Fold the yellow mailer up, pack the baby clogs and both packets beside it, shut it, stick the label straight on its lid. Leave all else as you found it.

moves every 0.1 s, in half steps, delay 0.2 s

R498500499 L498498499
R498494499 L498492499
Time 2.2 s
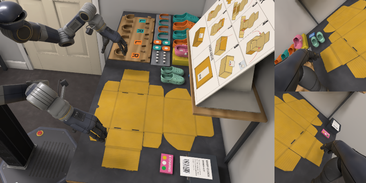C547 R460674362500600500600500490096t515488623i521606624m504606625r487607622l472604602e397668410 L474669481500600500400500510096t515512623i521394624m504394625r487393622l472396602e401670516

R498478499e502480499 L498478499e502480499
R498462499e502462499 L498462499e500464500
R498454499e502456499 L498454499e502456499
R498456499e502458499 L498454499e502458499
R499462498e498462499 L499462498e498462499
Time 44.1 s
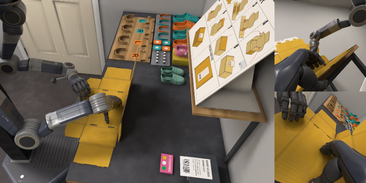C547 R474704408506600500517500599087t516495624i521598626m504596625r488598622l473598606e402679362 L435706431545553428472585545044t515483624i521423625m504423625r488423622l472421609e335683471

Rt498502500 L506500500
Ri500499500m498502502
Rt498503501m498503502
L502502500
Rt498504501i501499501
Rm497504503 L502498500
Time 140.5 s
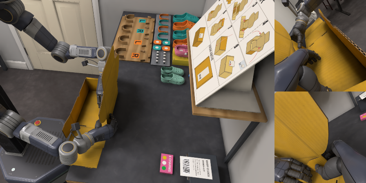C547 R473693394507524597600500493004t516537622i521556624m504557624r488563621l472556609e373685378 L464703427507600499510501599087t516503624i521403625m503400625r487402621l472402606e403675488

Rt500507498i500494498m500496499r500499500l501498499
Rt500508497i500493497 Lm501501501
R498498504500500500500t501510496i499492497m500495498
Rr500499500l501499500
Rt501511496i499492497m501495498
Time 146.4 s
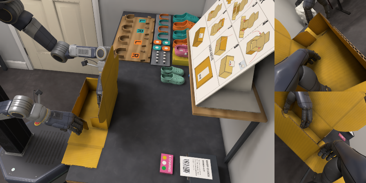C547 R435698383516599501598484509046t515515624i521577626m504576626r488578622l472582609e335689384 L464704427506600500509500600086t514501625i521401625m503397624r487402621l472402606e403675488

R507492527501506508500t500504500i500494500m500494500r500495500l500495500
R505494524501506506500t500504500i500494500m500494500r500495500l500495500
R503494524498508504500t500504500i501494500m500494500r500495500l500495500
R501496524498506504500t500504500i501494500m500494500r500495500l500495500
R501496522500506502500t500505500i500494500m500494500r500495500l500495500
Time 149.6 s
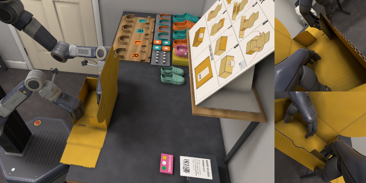C547 R436694399501600499599499485020t515527624i520563625m503561626r487556622l472558609e352690378 L464704427506600500509500600086t514501625i522402625m504398625r487402621l472402606e403675488

R507500487500506502500t501496500i501511499r500508499l500510500
R506500485500504502500t500498500i500510499
R504498483502504500500t500500501i500501501m500504500r500506500l500506500
R502498484502506500500i500497501m500502500
R502496486500508500500
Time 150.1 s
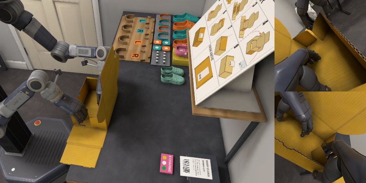C547 R437694395498600499598502481041t515520624i521579624m504573626r487573621l473575609e355689378 L464704427506600500509500600086t514501625i522402625m504398625r487402621l472402606e403675488

R502496484500510500500 L496526502
R502496484502512498500t500497500i500502500m500504500r500503500l500504500
R496494482501502494500t500487499i500511500m500512500r500512500l500512500
R489492479499488490500t500483499i500514500m500514500r500514500l500513499
R483494476498472484500t500488499
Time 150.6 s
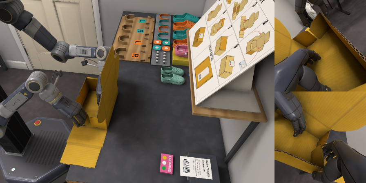C547 R438693391500600501596500473045t515516625i521577625m504577626r487577622l472580610e355689378 L464704427506600500509500600086t514501625i522402625m504398625r487402621l472402606e403675488

R478496470497458478500t500499500i500501500m500501500r500501500l500499500
R473502461499450476500t500496500i500506500m500507500r500506500l500507497
R468510449501448474500t500487500i500514500m500515500r500514500l500511496
R465516440503450471500t500484499i500515500m500518500r500518500l499516493
R464520436505452471500
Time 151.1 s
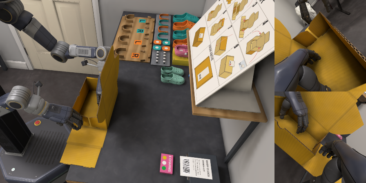C547 R432692383517599503598483506075t515502624i521592626m504591626r487592622l473589609e338689383 L464704427506600500509500600086t514501625i521402625m504398625r487402621l472402606e403675488

R462528436508460469500i500504499
R458536438510470467500l499505497
R453544443512482464500l499504498
R451550447516494462500
R457554457516504462500
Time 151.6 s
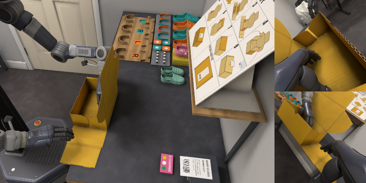C547 R422699366541589519581455536096t515488623i521605624m504606626r487607622l473602604e330687394 L464704427506600500509500600086t514501625i521402625m504398625r487402621l472402606e403675488

R465556464512512464500
R479556476508522469500e499492528
R491554489507530473500
R498552496505534477500
R500550500506534479500
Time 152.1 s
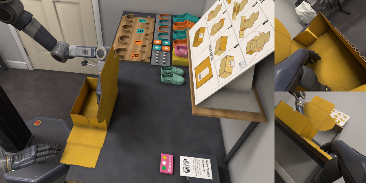C547 R414713356570568522564426522096t515488623i522606624m504607626r487607622l472605602e329685401 L464704427506600500509500600085t514501625i521402625m504398625r487402621l472402606e403675488

R502540500504526483500
R502528500503518488500
R502514500501510494500
hold
hold
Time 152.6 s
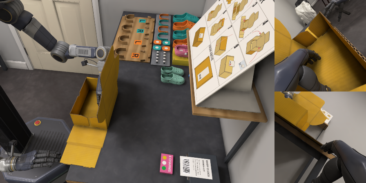C547 R414723355584554506554416503096t515488623i522606624m504607626r487607622l472605602e328683408 L464704427506600500509500600085t514501625i521402625m504398625r487402621l472402606e403675488

hold
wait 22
R508500499
R518500500
R534500498500502500500
R546500495500504500500
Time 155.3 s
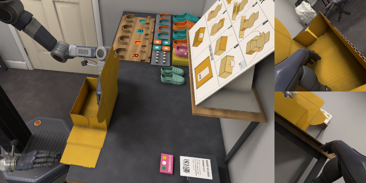C547 R414723355584554505554416503096t515488623i522606624m504607626r487607622l472605602e328683408 L464704427506600500509500600085t514501625i521402625m504398625r487402621l472402606e403675488

R544494495500504500500
R538486499500504500500m500500499
R526472501498504500500
R514462502498504502500
R504454504500500502500
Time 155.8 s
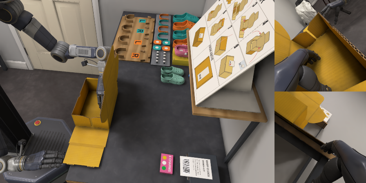C547 R424722355584554503554416501096t515488623i522606624m504606626r487607622l472605602e329684405 L464704427507600500508499600085t515501625i520402625m502398625r487402621l472402606e403675488

R501448506500496502500m500502500
R503442506500490502500
R505440509500482502500t500508501i499492501m500496500r500496500l500497502 L493526505
R508438513498474502500t500509501r500495500
R510438517498470504500t500508501i500493501m500492500r500492500l500494503
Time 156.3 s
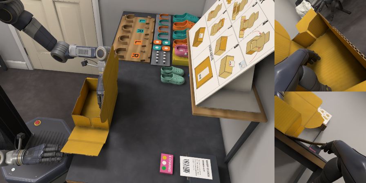C547 R426709356583556505556417503096t515488623i522606624m504606625r487607622l472605602e326682408 L464704427507600500508499600085t515500625i520402625m502398625r487402621l472402606e403675488

R517440522499466506500t500506500i500495500r500489500l500491504
R519442526499462506500t500505500i500496500m500495500r500496500
R524444531497458506500i500497500m500495500r500496500
R527448537497456506500t500504500i500497500m500495500r500496500l500497502
R529458543497456506500m500495500
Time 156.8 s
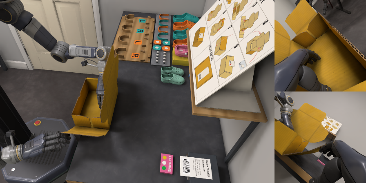C547 R429692362576559527556419520080t515500624i521593626m504597625r487595622l472595607e330686398 L464704427507600500508499600085t515500625i520402625m502398625r487402621l472402606e403675488

R532466547495456507500t500504501i501501500m500499500r500496500
R532472551495456507500t500510500i500498500m500498500r500498500
R532478553495458507500t501516500i500495500m500497500r500497500l500498501
R535486554493462507500t501523498i500490500m500494500r500497500
R535492554489464507500t500494500i501501500m500497500
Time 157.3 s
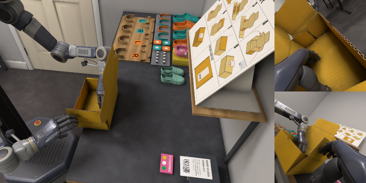C547 R436682374555565552547424546069t515507625i521589626m504591625r488590622l472592608e346690382 L464704427507600500508499600085t515500625i520402625m502398625r487402621l472402606e403675488

R530498553485466506500i501504499
R528502551480470504500i501508499
R526506545473480495500i501508500
R521510538464490484500t500500499i500504500m500498500r500499500
R516514530455498477500t500501500
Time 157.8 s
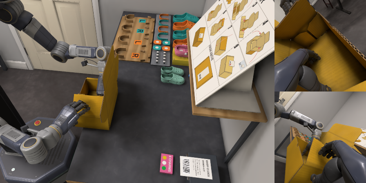C547 R444680388531575558532434568063t515508625i521584625m504587625r488587622l472590609e361688371 L464704427507600500508499600085t515500625i520402625m502398625r487402621l472402606e403675488

R511520523451502476500t500503500i500497500m500496500r500496500l500497500
R508530517453504481500t500504500i500494500m500496500r500496500l500496500
R505538511461504491500t500508500i500490500m500495500r500492500l500493500
R503542506470502498500t500499500i500489500m500495500r500495500
R502544502476500501500t500499500i500499500m500495500r500495500l500495500
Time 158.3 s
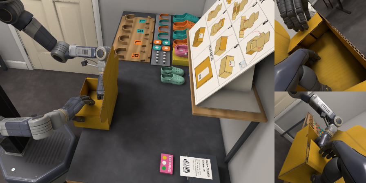C547 R449685395544586527521462590061t515509624i521587625m504583625r488584622l472586609e361688372 L464703427507600500508499600085t515500625i520402625m502398625r487402621l472402606e403675488

R500544498478500503500t501501500i500501500m499500500r500496500l500495500
R498540496478500503500t501509500i500498500m500499500
R497530494480500504500
R497520494484500504500t500507500i500494500m500497500r500498500l500498500
R499512494t500505499i500494500m500496499r500496500l500496500
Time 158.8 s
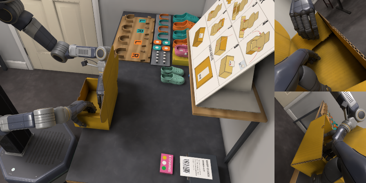C547 R449696394544590505521484597054t515512624i521582625m504579625r488576622l472578609e358689374 L464703427507600500508499600085t515500625i520402625m502398625r487402621l472402606e403675488

R499506494t500505499i500494500m500496499r500496500l500496500
R499502494i500495500m500496500r500496500l500496500 Lt500494500m502501501
Rt500504500i500495500m500496500r500497500l500497500
Rt500505500i500494500m500496500r500496500l500497500
R500498498t500507499i500494499m500496499r500498499l500497500 Lt500495501i501505501
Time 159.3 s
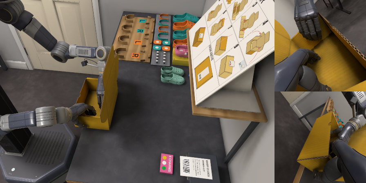C547 R448699392542591499521491597039t515522624i521576625m504575625r488572622l473573609e358689374 L464704427507600500508499600085t515500625i520402625m502398625r487402621l472402606e403675488

Rt500509499i500493499m500495500r500497499l500497500 Lt500497501i501504501m502500501
R500500498t501510498i500493499m500495500l500497500 Lt500499500i501503501
R500500500t501511498i500493499m500495500
Rt501512497i500493499m500494499l500497500 Lt500497500i501504501
Rt501513497i500494499r500499500l500497500
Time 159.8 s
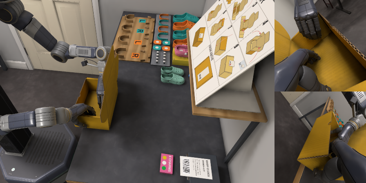C547 R448699392542591499521492597029t516526624i521569625m504570625r488569621l473569609e358689374 L464704427507600500508499600085t515500625i520402625m502398625r487402621l472402606e403675488

Rt501515496i500493498m500495498l500497500 Lt500499501i501503501
Rt501517495m500494498r500499500l500498500
R500498502502500500500t501518495i499492498r500498500l500498500
R500498500506500499500t501519494 Lt500496500i501504501m502500501
R498498498512500499500t502520494i499492498 Lt500491500i501507501m502502501
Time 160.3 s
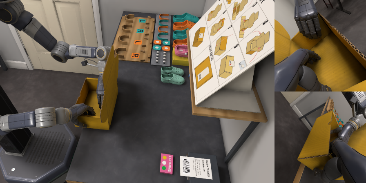C547 R448699392542591499521491597025t516527624i521566625m504567625r488567621l473565609e358689374 L464703427507600500508500600085t515500625i520402626m502398625r487402621l472402606e403675488

R498498498516500496500t502521493i500492498m501494498r500498500 Lt500486501i501509501m502503501
R500498496518500496500t502522493i500491498l500498500 Lt500488501i501508501
R500496496518500498500t503522493m500493498r500497499 Lt500490501i501507501m501502501
R500496496514502498500t503523492i500490497r500496499l500496499 Lt500493501
R500496496510502497500t503524492r500495499 Lt501496500i501504500
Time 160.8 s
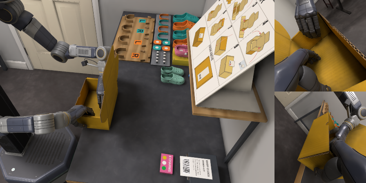C547 R448699391544589508521481596022t515529623i521565625m504566625r487567622l473565610e356689375 L464703427507600500508499600083t515498625i520403625m503398625r487402621l472402606e403675488

Rt504525491m500493497 Lt501499500i501503501m501500501
R500498498504502500500t504526491i499491497m501493497 Lt501500500
Rt504526490r501494498 Lt501502500i501502501
Rt504527490l500494499 Lt501503500i501501500m501500500
Rt504527489i500491497m500493497
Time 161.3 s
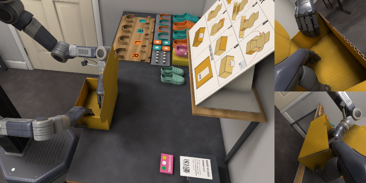C547 R448699391545588515521474594018t515530623i521562624m504564625r487566622l473566610e356689375 L464703427507600500509499600080t514496625i520404626m503399625r487402621l472402606e403675488

Rt504528488
Lt501503499m501499500
hold
Lt501504499i501500500
Lm501500500
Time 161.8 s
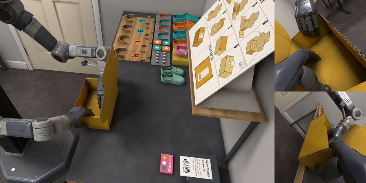C547 R448699390545588515521474594016t515531623i521561624m504563625r488565622l473567610e356689375 L464703427507600500509499600080t514497625i520404625m503399625r487402621l472402606e403675488

Rt504527489 Lt501505500
L493526505
hold
R500496502i499493498m500494498
R500496500504500500500 Lt500503500
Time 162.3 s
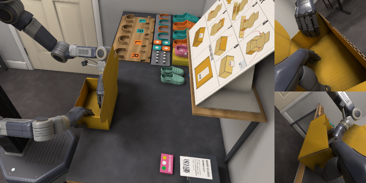C547 R448699390545588515521474594015t515532623i521561624m504563624r488565621l473566610e356689375 L464703427506600500509499600082t514498625i520404625m503399625r487402621l472402606e403675488

R498496498506500497500 Li501500501
R498494496506500497500r500495498
R497494494506500499500l500493499 Lt500501500
R497492492506502499500t504530487i500491497m500491497 Lt501496500i501503500m500502500
R499492492506502497500t504529488 Lt501492501i501505501m500503501
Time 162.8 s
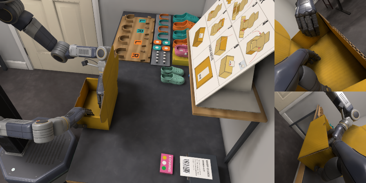C547 R448699390545588517519472594014t516532623i520560624m504562625r488565621l473566610e356689375 L464703427506600499509500600086t514501625i520403626m504398625r487402621l472402606e403675488

R499492494506502497500i500491498 Lt501489501i501507501m500504501
R499490494508502497500t503528488l499492498 Lt501491501i501506501
R497490494t503529487m500493498r500496499 Lt501492501i501505501
R499490492506504499500 Lt501494501m500503501
Rt502529487m501493498
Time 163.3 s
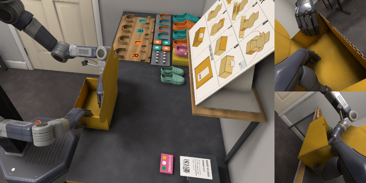C547 R448699389545587521518469593008t517535623i521556624m504559624r488563621l474567610e356689374 L464703427506600500509500600084t514500625i520403625m504398625r487402621l472402606e403675488

R501490494506504497500r500496499 Lt501496501i500504501
Li500505501
Rl498492499 Lt501494501
Lt501491500i501507501m500504501
Rt502530486r501496499 Lt502489500i501508501m500505501
hold
Lt501491501
R502492496502504498500r500495498 Lt501496501i500505501m500503501
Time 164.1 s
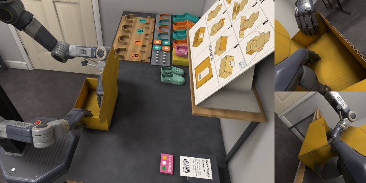C547 R447699389545587522517468593006t517535623i521555624m505557625r487562621l474567609e357689374 L464703427506600500509499600083t514498625i520403625m504398625r487402621l472402606e403675488

R504496500498502498500 Lt501500500i500503500m500501500
R506502501492502499500 Lt501502500
R506508501490500499500t501529486l498492499 Lt502504499i501501500
R506514503488500501500 Lt502504500m501500501
R508520503488500503500r501496499l499492499 Lt502505500i501500501m501499501
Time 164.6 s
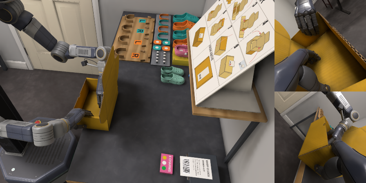C547 R448699389545588518516472595006t517536623i521555624m505557625r488561621l473565609e357689374 L464703427507600500509499600079t513496625i520404625m503400625r487402621l472402606e403675487

R509526505490502503500t500528487
R507532505492502503500m500493497l500493499 Lt502505499
R507538505495502505500t502527487i499487494m500492496r500499500l501496499 Lt501501499i501501500
R509542505493502505500 Lt501496500i502504500m501502500
R509546507493502507500r500498500 Lt501494501
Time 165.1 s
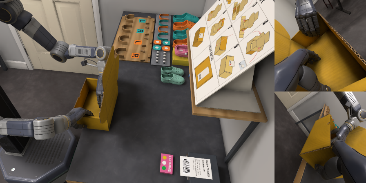C547 R448700388546589509515482597004t516538622i521556624m505558625r488560620l472562609e358688374 L464703427507600500508500600083t514500625i519403626m503399625r487402621l472402606e403675488

R509548507493502507500i500487495l501497500 Lt501497501i502503501
R509550507495500505500t503526488m500492497 Lt501498501m502501501
R507546505497500504500 Lt501500500i502502501
R507546505
Lt501498500
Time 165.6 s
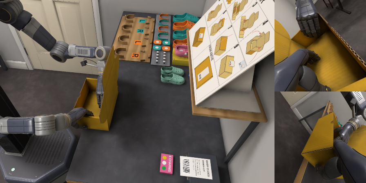C547 R448701389545589503516488598004t515538622i520555624m504557624r488560621l473561610e358688374 L464703427507600500508500600084t514500625i519403625m503399625r487402621l472402606e403675488

R507546505498498504500 Li502503501
Lt501499500i502502500
Lt501500500
Lt501501500
R507544505t505525489i500488495r500498499l500497499 L496522502i502501501l500499500
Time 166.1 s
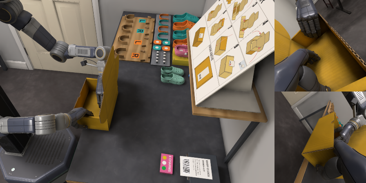C547 R448702389544590502516489598004t514538622i520555624m504557624r488560621l473561610e358688374 L464704427507600500508500600084t514500625i519403625m503399625r487402621l472402606e403675488

R507540505 L494516503t501504500i502499501m501500501r500499500l500498499
R504536504t504524491i500489496m501493498 L492504503504502502500t501506500i502497501r500497500
R502530504500500502500t504523491r500499500 L488482501502502498500t501506500r500497500l500497498
R500522504i500490496 L484454502497500490500i500498500l500498499
R498514502500500500500 L480426502490498483500
R502510502 L473416509485494480500
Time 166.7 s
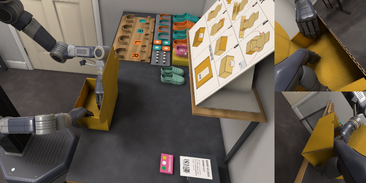C547 R448702389544590503516489598004t514537622i521555624m505557624r488560621l472561609e358689374 L462702428507600500509499600092t514506625i521399626m503399626r487400621l472401605e402676488

R508506503 L468414520481490476500
R519504504 L464424538477484475500
R532504502 L461440561475478477500
R548506498t503521491i499488495m500492496r500497499 L461456581476474481500
R562506493 L465470593478472484500t499517497
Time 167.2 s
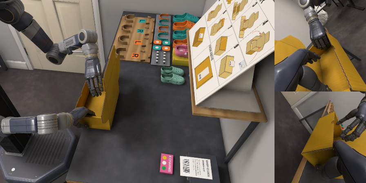C547 R451701389544590503515489598004t515538622i521556624m505558625r488561621l473561609e360688373 L456681431528595486502514599088t515501626i521399626m504399626r487399621l472399604e392682491

R566506500 L467482580480476488500
R569506504t502518493i499490496m500493497l499499500 L477490561487482491500t500502499
R571506502t502520492i499489496 L487496540491488495500t500499500
R571506504t502521491i499488495l500499500 L494500519496494498500
R569506504
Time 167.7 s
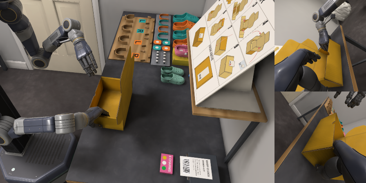C547 R467701389544590503516489598004t515538623i521557624m505558625r488559621l473560609e373683368 L447672451546586476484534593095t515509624i521399626m504399626r487399621l472399604e369689491

R567506502
R561506501t501511496i499494498m500496498r500499500
R551506502t500500501i500500501m500499500r500499500l499500500 L498500500
R536508502t500499500i500502500m500502500r500502500l500502500
R520508502t500498500i500503500m500503500r500503500l500503500
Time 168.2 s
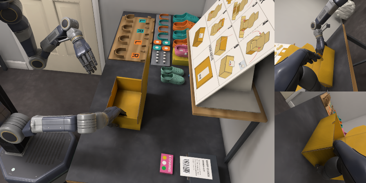C547 R486701390544590502516489598004t515538623i521557624m505558625r488559621l473560609e389674366 L447672454547585476482536591094t515508624i521399626m504399626r487399621l472399604e366689490

R508508501t500498499i500504500m500505500r500505500l500503500
R502506500t500492500i500509500m500509500r500508500l500508500
Rt500486500i500511500m500511500r500510500l500512500
Rt500488501i500510500
Rt500494501
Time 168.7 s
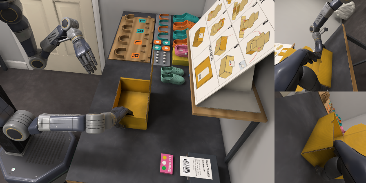C547 R492701390544590503516489598016t515532623i521562625m505563625r488565621l473565609e394671366 L447672454547585476482536592094t515508624i521399626m504399626r487399621l472399604e366689490

Rr500502501
Rm499501500
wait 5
L498500502
hold
hold
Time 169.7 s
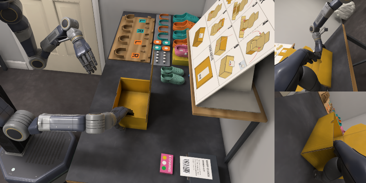C547 R492702390544590503516489598036t515521624i521572625m504572625r488573622l473575609e394671366 L447672454547585476482536592094t515508624i521399626m504399626r487399621l472399604e366689490

hold
R498496500t500498500i500502500m500502500r500502500l500502500 L488500516498498498500
R500484500 L476502533496494498500
R504462500498502502500 L456504558496490496500
R506440501 L441506578493486495500
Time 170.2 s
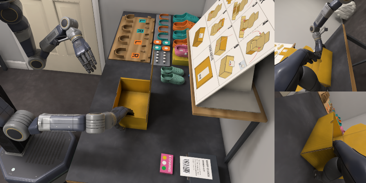C547 R492701390544590503516489598038t515521624i521573625m504573625r488574622l473576609e394671366 L445673456548584476481537591094t515508624i521399626m504399626r487399621l472399604e365690489

R504426502502502502500 L437508584491486495500
R498422496506504499500 L444508575492488497500
R482430484512514499500e494502485 L462506551496492498500
R464442470518522498500 L479504529498496500500
R442462449526534497500 L489500511
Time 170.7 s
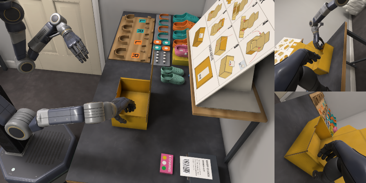C547 R493683390544590503520487597039t515520624i521574625m504574625r488575622l473576609e398666365 L431674475554581476472544585094t515508624i521399626m504399626r487399621l472399604e350689480

R424478435532544496500
R415490426534550496500
R412494422534550496500
R412496422534550496500
R412496424532550496500
